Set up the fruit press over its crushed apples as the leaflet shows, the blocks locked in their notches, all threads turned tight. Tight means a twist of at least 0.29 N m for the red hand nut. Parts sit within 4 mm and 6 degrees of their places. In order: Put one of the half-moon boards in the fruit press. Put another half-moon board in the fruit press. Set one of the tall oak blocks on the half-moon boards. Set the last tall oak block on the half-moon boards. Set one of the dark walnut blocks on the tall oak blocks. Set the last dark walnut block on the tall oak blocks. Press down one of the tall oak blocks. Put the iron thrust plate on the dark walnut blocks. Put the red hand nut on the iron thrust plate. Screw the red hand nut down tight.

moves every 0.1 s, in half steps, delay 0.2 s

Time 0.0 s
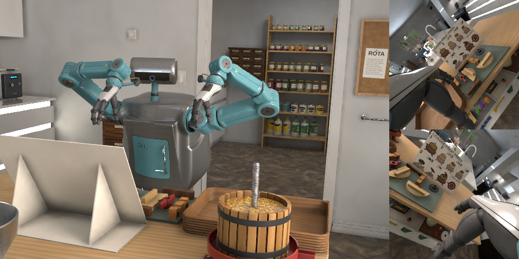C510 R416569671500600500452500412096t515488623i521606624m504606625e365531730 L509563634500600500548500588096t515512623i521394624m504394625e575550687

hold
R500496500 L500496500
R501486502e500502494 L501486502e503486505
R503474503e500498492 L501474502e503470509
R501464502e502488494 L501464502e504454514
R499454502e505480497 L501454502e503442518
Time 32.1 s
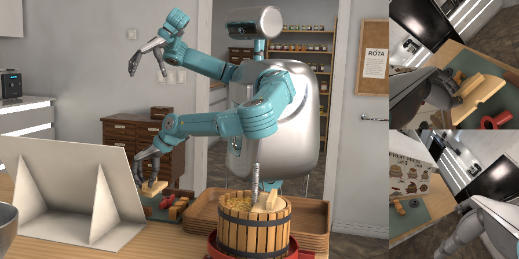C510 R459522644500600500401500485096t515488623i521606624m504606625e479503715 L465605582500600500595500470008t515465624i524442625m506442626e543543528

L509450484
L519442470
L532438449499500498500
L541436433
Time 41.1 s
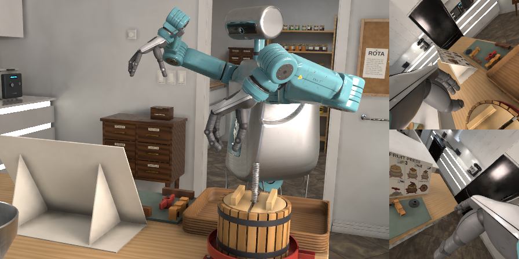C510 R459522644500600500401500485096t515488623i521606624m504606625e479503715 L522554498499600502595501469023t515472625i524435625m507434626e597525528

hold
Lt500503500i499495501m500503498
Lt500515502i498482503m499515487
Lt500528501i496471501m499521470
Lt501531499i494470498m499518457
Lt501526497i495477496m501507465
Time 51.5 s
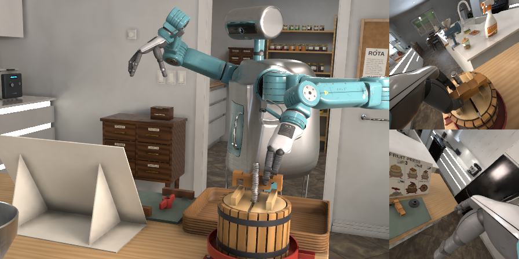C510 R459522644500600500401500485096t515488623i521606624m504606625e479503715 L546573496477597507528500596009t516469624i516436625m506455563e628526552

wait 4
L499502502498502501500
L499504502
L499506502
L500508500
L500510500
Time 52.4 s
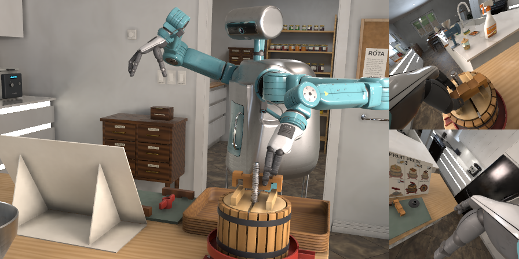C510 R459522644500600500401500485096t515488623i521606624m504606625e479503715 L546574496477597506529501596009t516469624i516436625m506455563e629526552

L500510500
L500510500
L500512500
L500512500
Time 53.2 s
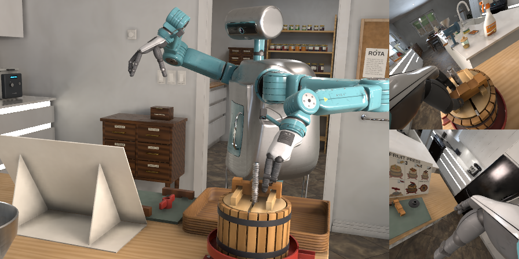C510 R459522644500600500401500485096t515488623i521606624m504606625e479503715 L546578496477597506529501596009t516469624i516436625m506455563e629527552

hold
L500504500
hold
L500502500500502500500
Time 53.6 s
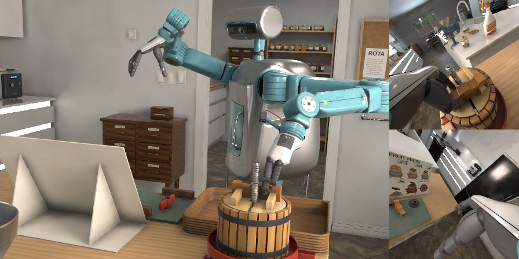C510 R459522644499600500401499485096t515488623i521606624m504606625e479503715 L546580496477597506529501596009t516469624i516436625m506455563e629528552

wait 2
L500504500t502491498i501509498
Lt500497499i500503499
Lt500501500i500499500
Lt500501500i500499500
Lt500502500i500498500
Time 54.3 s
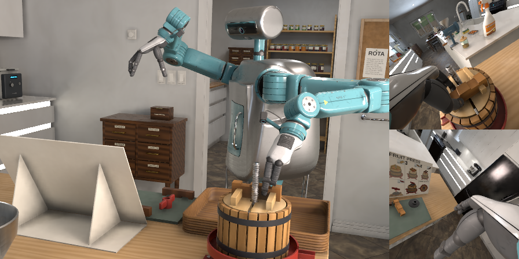C510 R459522644500600500401499485096t515488623i521606624m504606625e479503715 L546580496477597506529501596010t516470624i515435625m506455563e629528552

Lt500502500i500498500
Lt500503500i500497500
Lt500503500i500498500m500501502
L500498500t500503500m500501506
L500484500t499503500i500499500
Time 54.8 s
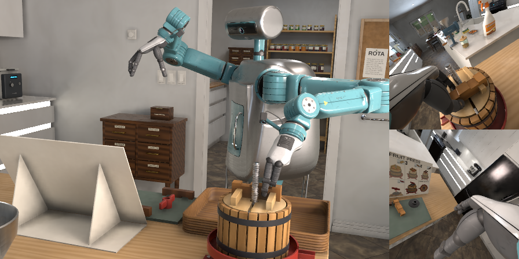C510 R459522644500600500401500485096t515488623i521606624m504606625e479503715 L546581496477597506529501596015t516473624i515431625m506455563e629528552

L502470501m500500506
L500450500m500500502e503490503
L500436500m500500502e498488499
L498418499m500500502e500478500
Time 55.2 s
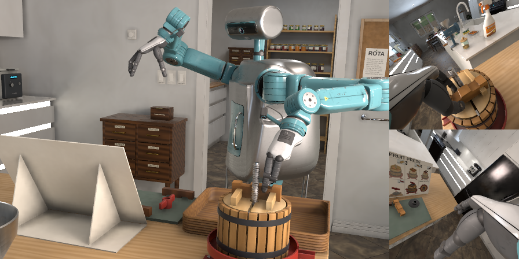C510 R459522644500600500401500485096t515488623i521606624m504606625e479503715 L546576496477597506529501596018t515476624i515430625m506457570e629527552

L494410505t500502500i500498500e493474494
L469424526500502500500m500500502
L440452547500506500500m500500502
L421480562501516498500
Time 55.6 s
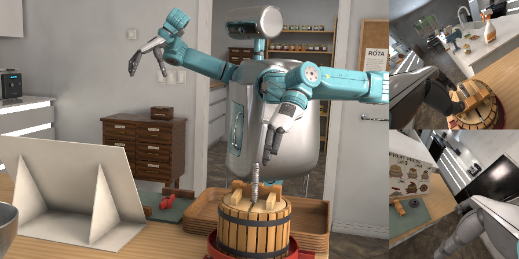C510 R459522644499600500401499485096t515488623i521606624m504606625e479503715 L545559497477597506529501596020t515477624i515429625m506457572e628523552

L413498566501524498500
L413510568501530498500
L413516566500534500500e449508455
L413524566500538500500e445514454
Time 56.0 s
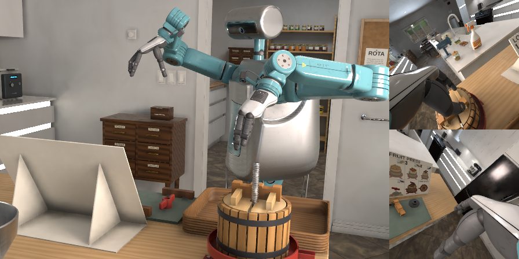C510 R459522644499600500401500485096t515488623i521606624m504606625e479503715 L529556510479597509541501591021t515478624i515428625m506457574e622519545

L413528566500538500500
L416532564500536500500
L420538566499536498500
L418542563498536499500
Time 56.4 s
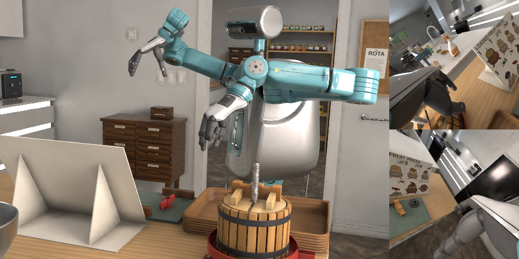C510 R459522644499600500401499485096t515488623i521606624m504606625e479502715 L511561524482598514564501577021t515478624i515428625m506457574e610521535

L418544563500536500500
L419542561500536500500
L420542564498536499500
L418542563498536499500
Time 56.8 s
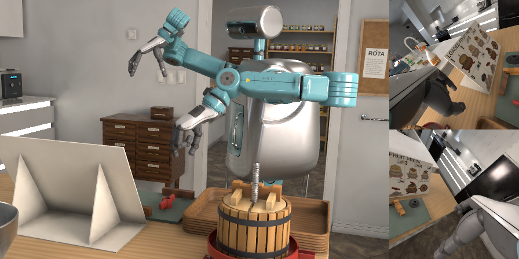C510 R459522644499600500401499485096t515488623i521606624m504606625e479503715 L494569537488598517582500558021t515478624i515428625m506457574e594523527

L418544563498536499500
L419544561498536499500
L420544564500536500500
L420542564499536502500
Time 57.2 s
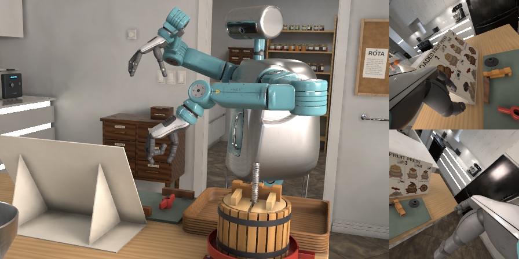C510 R459522644499600500401499485096t515488623i521606624m504606625e479503715 L477578550494598518594500535021t515478624i515428625m506457574e574528523

L420542564498536501500
L418542563498536501500e405528524
L420542564498534499500e405526532
L424540559498530501500e412522536
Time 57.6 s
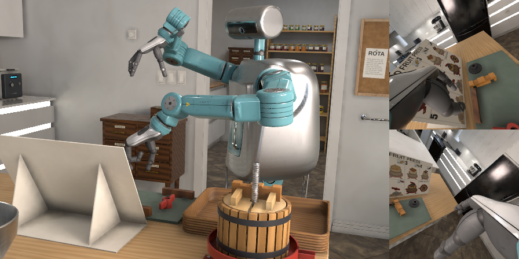C510 R459522644499600500401499485096t515488623i521606624m504606625e479503715 L460588563499598518600500509021t515478624i515428625m506457574e553535524

L434544553499526502500e426528538
L448548541499516502500e442526535
L462552530500508500500
L476550518499504502500
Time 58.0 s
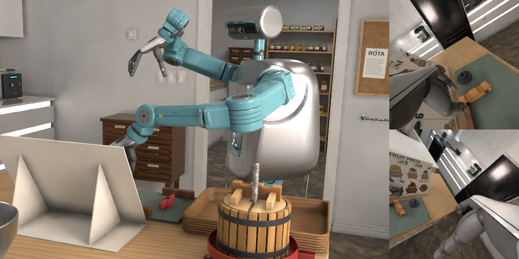C510 R459522644499600500401499485096t515488623i521606624m504606625e479503715 L445597575503598517599499488021t515478624i515428625m506457574e535540532

L486546511
L495536503
L498526501
hold
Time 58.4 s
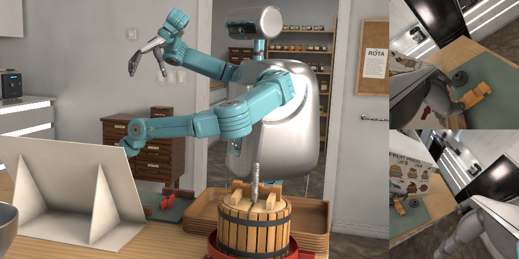C510 R459522644499600500401499485096t515488623i521606624m504606625e479503715 L440607579503599517599500485021t515478624i515428625m506457574e528545537

L500504500
L500500500
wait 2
L500512500
L500526500
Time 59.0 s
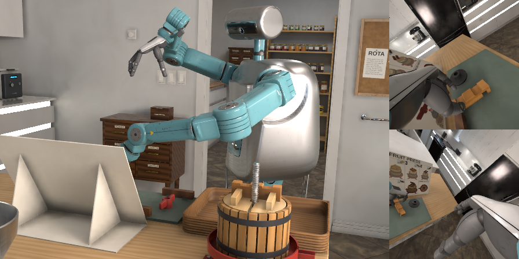C510 R459522644500600500401499485096t515488623i521606624m504606625e479503715 L440609579503599517599500485021t515478624i515428625m506457574e527547537

L500534500502502499500
L500534500
L500528500500500500500
L500520500
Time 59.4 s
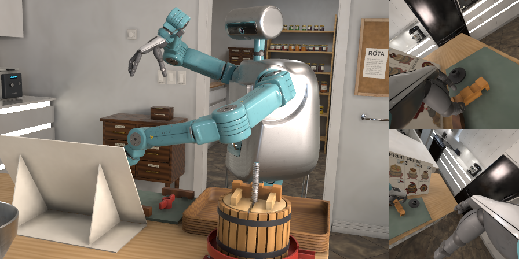C510 R459522644500600500401500485096t515488623i521606624m504606625e479503715 L440614579503598517599500485021t515478624i515428625m506457574e527549538

L500510500
L500504500
hold
Lt500498500i500501500
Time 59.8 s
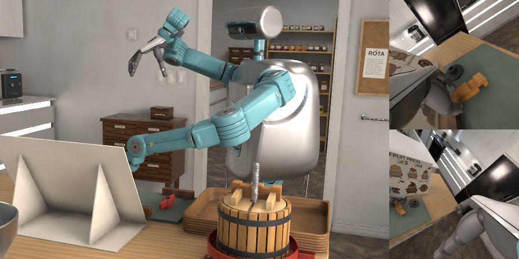C510 R459522644500600500401500485096t515488623i521606624m504606625e479503715 L440618579503598518599500484021t515478624i515428625m506457574e527551539

Lt500492500i500507500
Lt500489500i500511500
Lt500490500i500511500
Lt500499500i500502500
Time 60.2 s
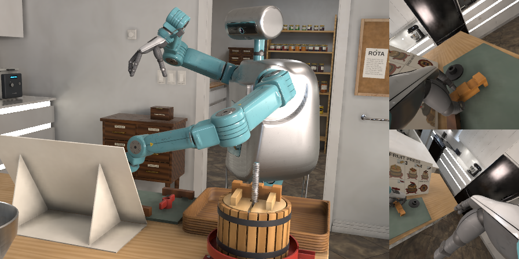C510 R459522644500600500401500485096t515488623i521606624m504606625e479503715 L440618579503598517599500484015t515474624i515432625m506457574e527551539

Lt501495498i501505498m500500498
Lt501489496i502511496m500500497
Lt501488496m500500497
Lt501487496i502513496m500500497
Lt501487497m500500497
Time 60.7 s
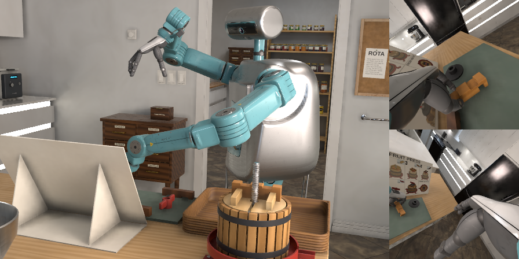C510 R459522644500600500401500485096t515488623i521606624m504606625e479503715 L440618579503598517599500484009t515470624i516436625m507457572e527551539

L500498500m500500497
L500492500m500500497
L498482499
L498468499m500500497
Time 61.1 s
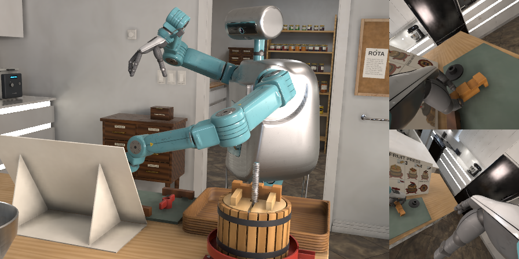C510 R459522644500600500401500485096t515488623i521606624m504606625e479503715 L440618579503598517599500484008t515470624i516436625m507456568e527551539

L500458500
L502456501
L500460500m500499498
L500476500
